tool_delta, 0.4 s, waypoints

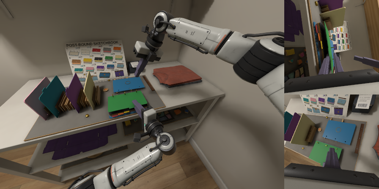R -29 261 471, -41 89 17, 85 31 44, 0. L -39 383 360, -48 14 87, -4 -99 14, 16. Base. Camera 438, 0 66 75, 100 0 0

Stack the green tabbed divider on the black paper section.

R500500500500500500501 L500499490500500500499 B500500500
